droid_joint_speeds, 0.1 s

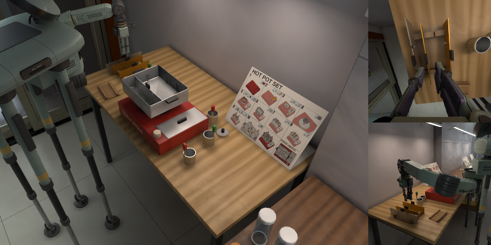R joints -68 104 77 107 72 98 -16, 673 91 157, -1 -1 -100, -45 -89 1, 24. Torso joints 608. Base. Camera -475 -1104 1080, 61 41 -68, 56 -83 0

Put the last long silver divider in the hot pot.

[0.01, -0.11, 0.21, -0.22, 0.18, -0.10, 0.00, 0.80, 0.000, 0.000, 0.000, 0.00]
